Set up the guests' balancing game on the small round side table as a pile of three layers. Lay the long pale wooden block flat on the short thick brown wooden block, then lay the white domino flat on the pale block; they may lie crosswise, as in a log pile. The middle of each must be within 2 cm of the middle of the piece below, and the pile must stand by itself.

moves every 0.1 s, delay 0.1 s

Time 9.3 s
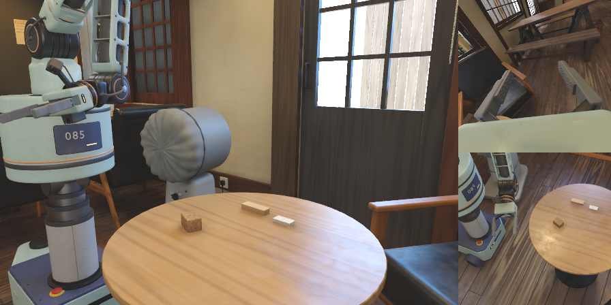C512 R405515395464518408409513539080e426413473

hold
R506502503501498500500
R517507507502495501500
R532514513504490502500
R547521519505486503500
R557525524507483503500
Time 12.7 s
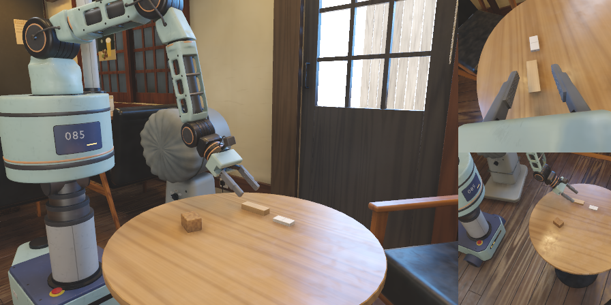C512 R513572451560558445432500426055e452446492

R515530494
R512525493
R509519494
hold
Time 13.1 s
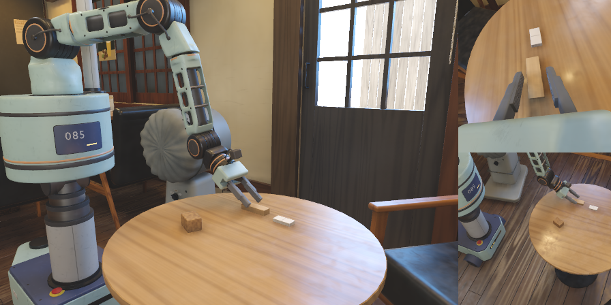C512 R518581449560558445432500426037e454456492

hold
R501501500
R500500500
R500500500500500500480
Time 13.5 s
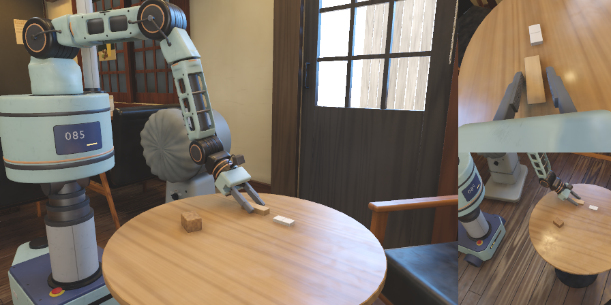C512 R519584448560558445432500426037e454459492

hold
hold
hold
hold
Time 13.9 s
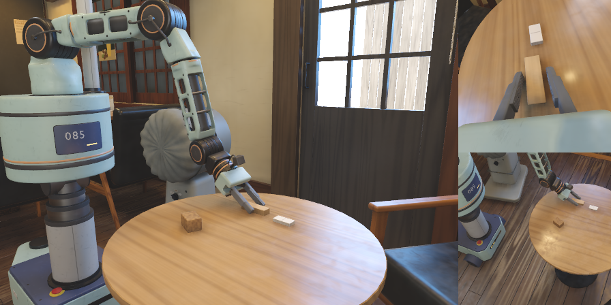C512 R519584448560558445432500426036e454460492

hold
hold
R500499500500500500491
hold
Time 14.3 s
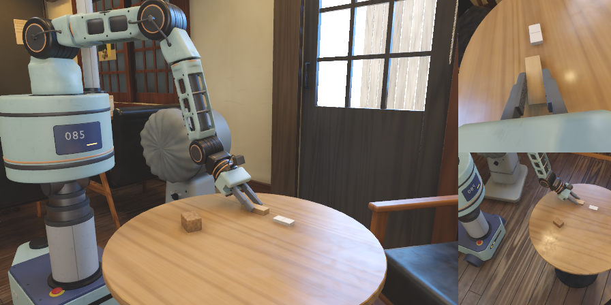C512 R519584448560558445432500426024e454460492

hold
hold
R494490497500502500500
R486480492500504500500
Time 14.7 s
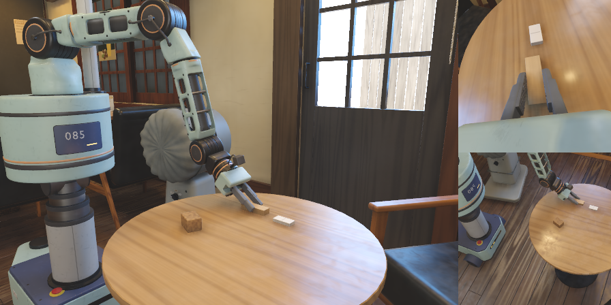C512 R519584448560558445432500426024e454460492

R470475481500507500500
R454477471500510500500
R441482463500512500500
R436485460500512500500
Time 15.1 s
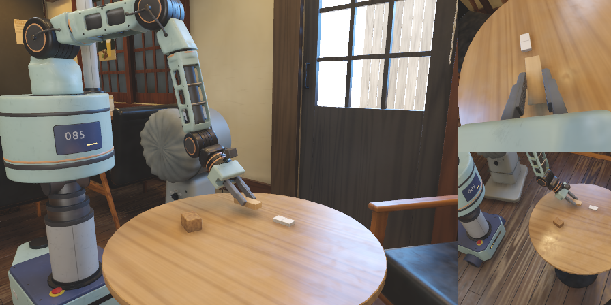C512 R512578444557558441428500431024e452452489

R434487459500513500500
R435491460500512500500
R443495465500511500500
R453501472500508501500
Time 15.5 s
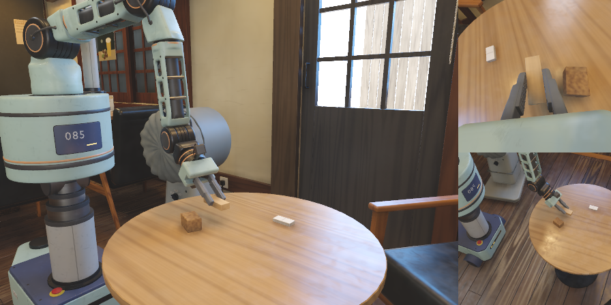C512 R491573431548558434419500441024e447446481

R470502482
hold
hold
hold
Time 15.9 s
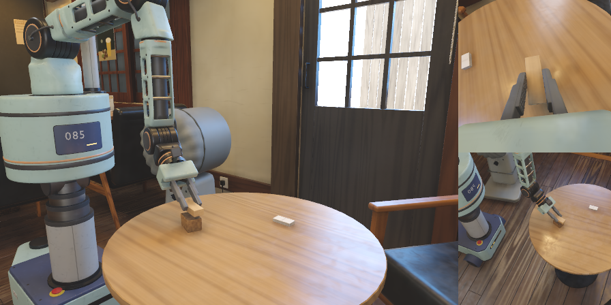C512 R479574424543558431415500447024e444445476

hold
R500500500
R500502500499500499500
R500504500
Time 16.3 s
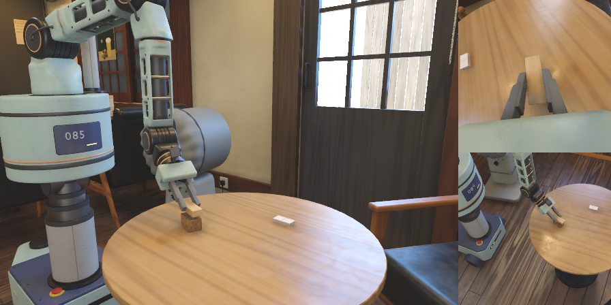C512 R479574424543558431415500447024e444445475

R500506500
R501506500
R500505500
R500504500
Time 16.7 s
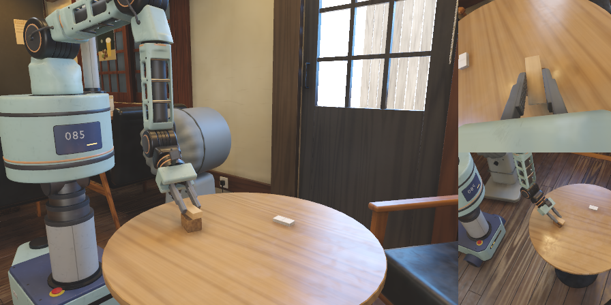C512 R479575424543557431415500447024e444447475

hold
R500501500500500500510
R500500500
hold
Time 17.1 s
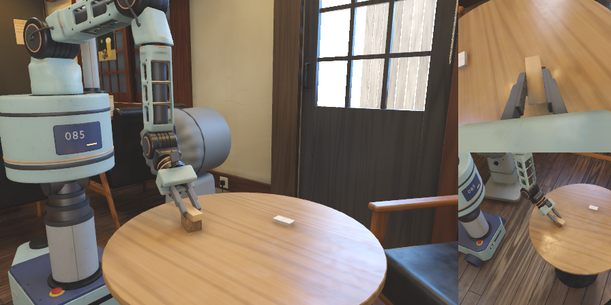C512 R479576424543557431415500447024e444448475

hold
hold
hold
hold
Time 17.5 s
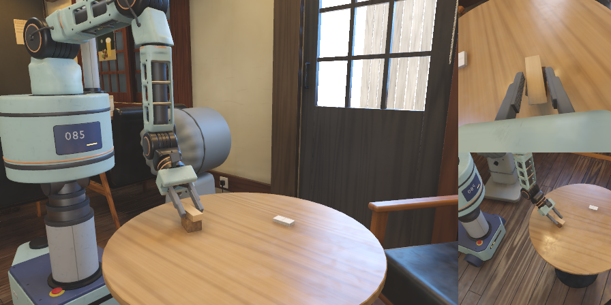C512 R479577424543557431415500447034e444448475

R500489504
R503480509500499500520
R520476514500496500500
R540480516500493500500
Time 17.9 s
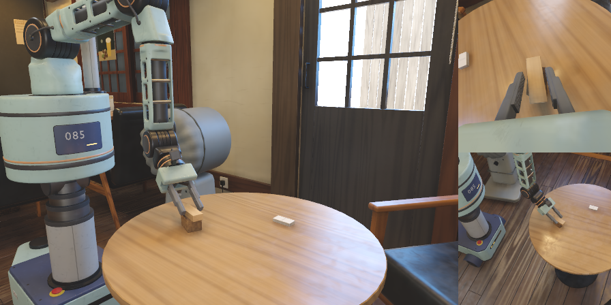C512 R479574424544557431415500447034e444446476

R557488515499491499500
R566495514499490499500
R570500514499490499500
R571502513500489500500
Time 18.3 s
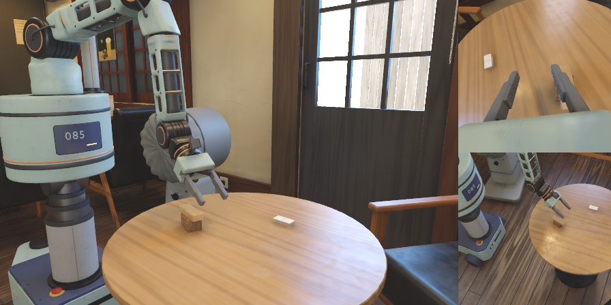C512 R494569429550557434420500440054e446443481

R571504513500489500500
R568506512500489500500
R559509511500491499500
R546509509500493499500
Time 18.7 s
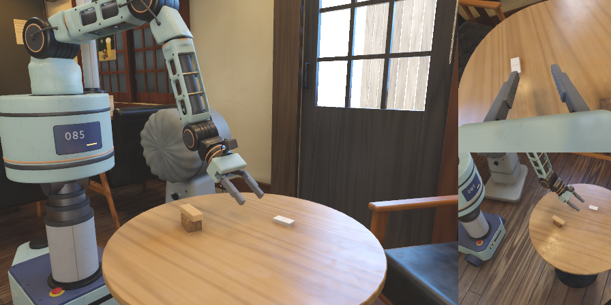C512 R516571433557557440428500431054e450449486

R529506506
hold
hold
hold
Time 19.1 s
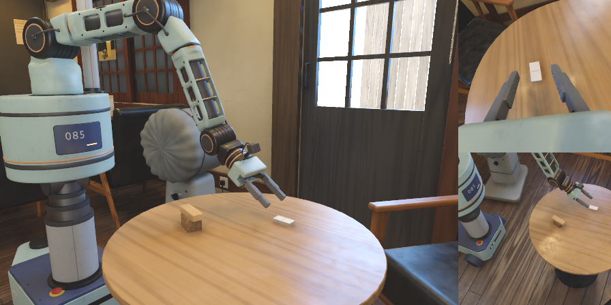C512 R529573435561556444432500427054e452456488

hold
R504509496499499500482
R509517492
R513525488
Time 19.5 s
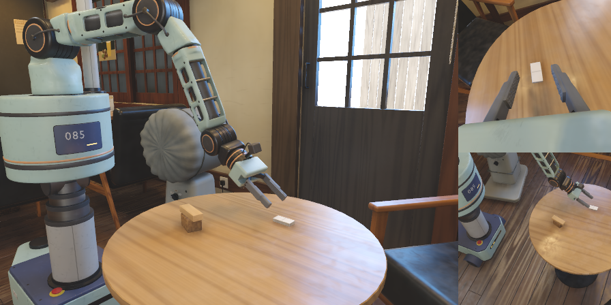C512 R529574435561556444432500427054e452456488

R515526487
R512522488
R509517491
R505509495
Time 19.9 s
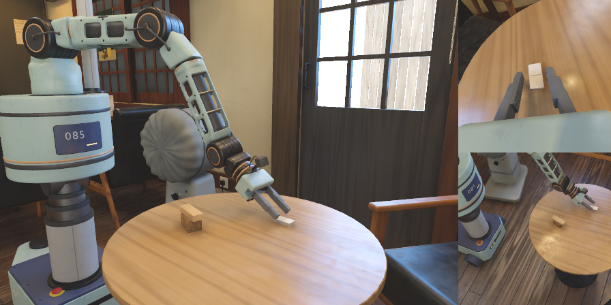C512 R533582431561556444433500426036e452467487

hold
hold
R500500500
R500500500500500500480
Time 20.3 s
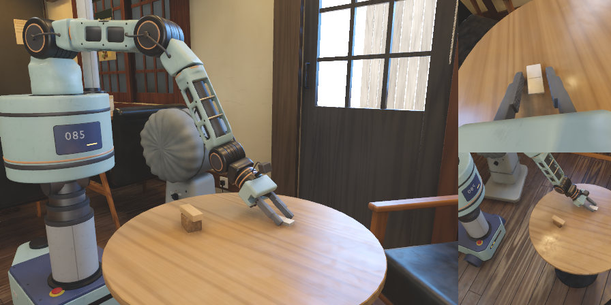C512 R535584430561556444433500426036e452471487

hold
hold
hold
hold
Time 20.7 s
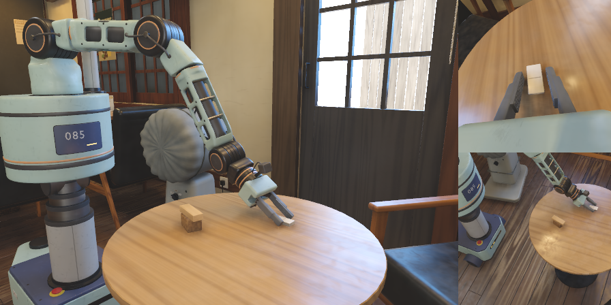C512 R535584430561556444433500426034e452471487

hold
hold
R500499500500500500491
hold
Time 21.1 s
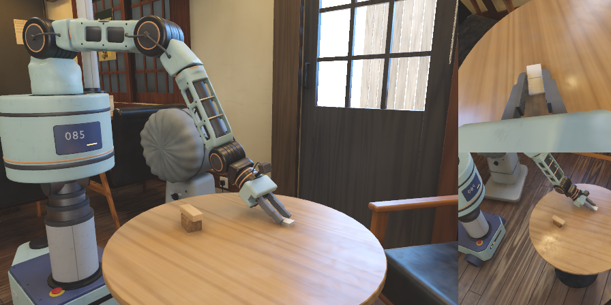C512 R535584430561556444433500426023e452471487

hold
hold
hold
hold
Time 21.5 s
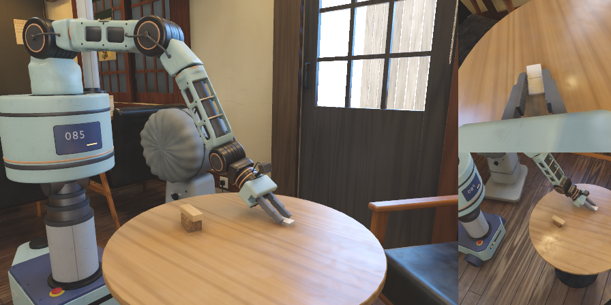C512 R535584430561556444433500426023e452471487

hold
R496487499500501500500
R489477498500503500500
R471470496500505500500
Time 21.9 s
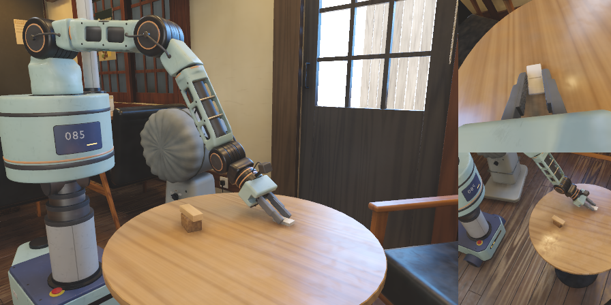C512 R534584430561556444432500426023e452471487

R452472495500508500500
R436477493500509500500
R428481492500510500500
R425485491500510500500
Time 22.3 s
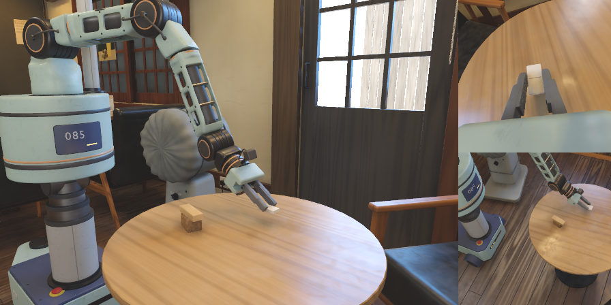C512 R523575428557556440428500431023e451457485

R424487491500511500500
R424489491500511500500
R425492492500511500500
R434496493500509500500
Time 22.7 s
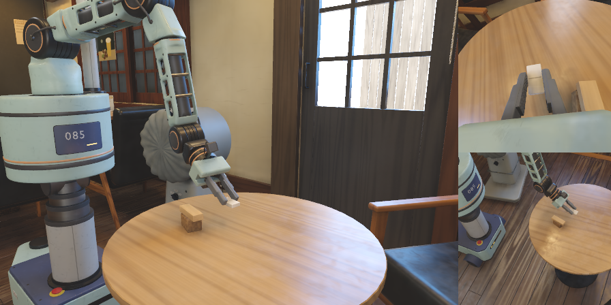C512 R499570426550556434420500439023e447446480

R447501494500507500500
R466502496
R482502498
hold
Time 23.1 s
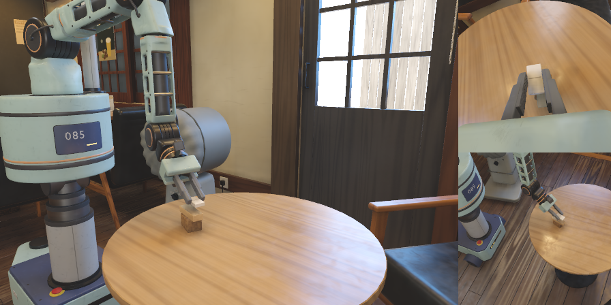C512 R481570424545556430416500446023e443443476

R498500500
hold
hold
R500501500
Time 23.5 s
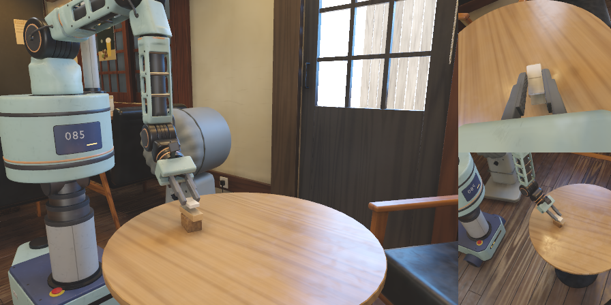C512 R479570424544556430415500447023e443443475

R500503500
R501505500
R501506500
R501506500
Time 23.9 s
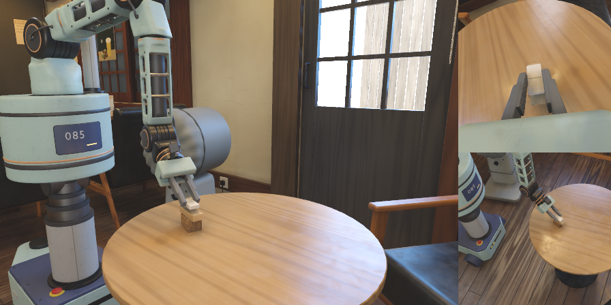C512 R479571424544556430415500447023e443444475

R500505500
hold
R499502500
R500501500500500500510
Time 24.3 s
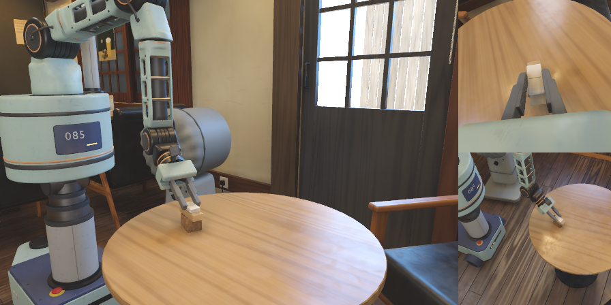C512 R479573424544556430415500447023e444446475

hold
R500501500
hold
hold
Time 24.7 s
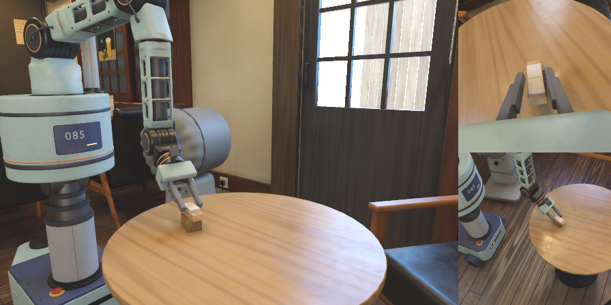C512 R479573424544556430415500447033e444446475

hold
R498492503
R495484507500500500540
R491472514500500500540
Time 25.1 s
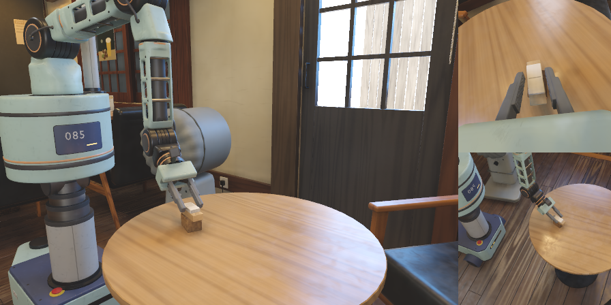C512 R479573424544556430415500447033e444446475

R487465520500500500540
R484461526500500500540
R482462529500500500521
R483468527
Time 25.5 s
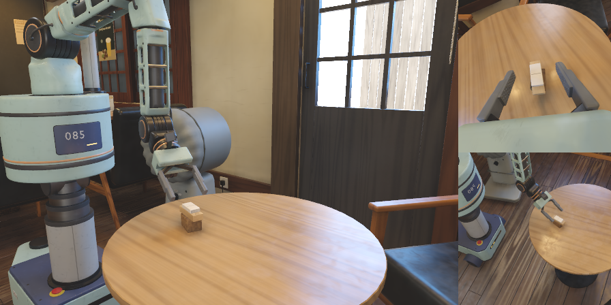C512 R476564429544556430415500447073e442436478

R486476522
R491485513
hold
R498497502
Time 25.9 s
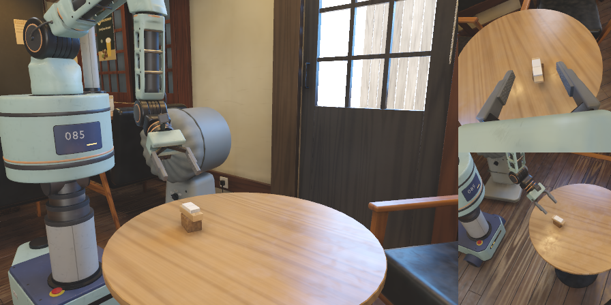C512 R471555437544556430415500447073e441427482

hold
hold
hold
hold
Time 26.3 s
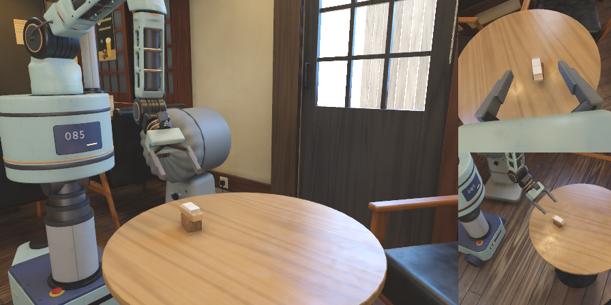C512 R471554437544556430415500447080e441426482

hold
hold
hold
hold
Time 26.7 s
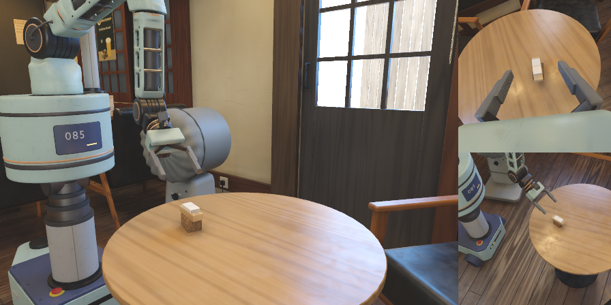C512 R471554437544556430415500447080e441426482

hold
hold
hold
hold
